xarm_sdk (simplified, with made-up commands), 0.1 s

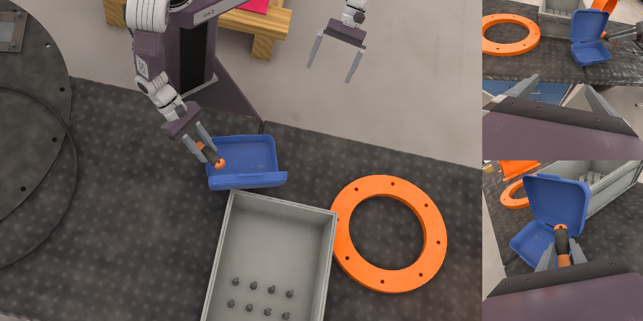R 472 -311 102, 74 23 -64, 29 -96 0, 32. L 452 119 159, 42 -63 -65, -83 -56 0, 110. Camera 999 -709 1576, -28 29 -91, 55 83 9
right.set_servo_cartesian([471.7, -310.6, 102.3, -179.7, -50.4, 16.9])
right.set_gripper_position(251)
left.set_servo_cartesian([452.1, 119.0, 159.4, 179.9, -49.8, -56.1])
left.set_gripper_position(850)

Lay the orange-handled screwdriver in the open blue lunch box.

right.set_servo_cartesian([496.7, -260.1, 97.3, -179.7, -50.4, 24.9])
right.set_gripper_position(175)
left.set_servo_cartesian([452.3, 119.2, 159.4, 179.9, -49.8, -56.1])
